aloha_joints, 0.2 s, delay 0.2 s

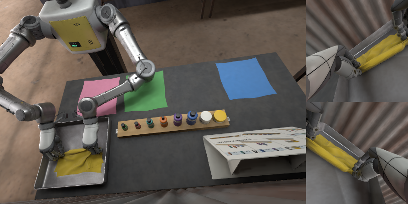R joints 83 41 -81 84 -142 59 -101, 780 -68 28, 31 0 -95, 95 2 31, 3, tips 17 43 134, 25 59 136, 7 66 135, -11 59 132. L joints 58 39 -62 98 16 -71 75, 778 117 28, 31 0 -95, -95 -1 -31, 0, tips 17 -41 135, 25 -55 136, 6 -54 136, -11 -53 131. Torso joints 635. Base. Camera 960 485 759, -50 -8 -86, 6 99 -12
[1.010, 0.682, -1.078, 1.706, 0.287, -1.242, 1.301, 0.00, 0.017, -0.041, 0.135, 0.025, -0.055, 0.136, 0.006, -0.054, 0.136, -0.011, -0.053, 0.131, 1.457, 0.714, -1.409, 1.468, -2.487, 1.032, -1.771, 0.03, 0.017, 0.043, 0.134, 0.025, 0.059, 0.136, 0.007, 0.066, 0.135, -0.011, 0.059, 0.132, 0.635, 0.000, 0.000, 0.000]

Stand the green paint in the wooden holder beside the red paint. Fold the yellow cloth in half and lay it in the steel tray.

[1.020, 0.678, -1.075, 1.700, 0.317, -1.258, 1.291, 0.04, 0.017, -0.040, 0.134, 0.025, -0.061, 0.136, 0.007, -0.061, 0.135, -0.011, -0.061, 0.131, 1.461, 0.712, -1.406, 1.451, -2.451, 1.025, -1.794, 0.13, 0.016, 0.036, 0.135, 0.025, 0.066, 0.135, 0.007, 0.066, 0.135, -0.011, 0.066, 0.131, 0.635, 0.000, 0.000, 0.000]
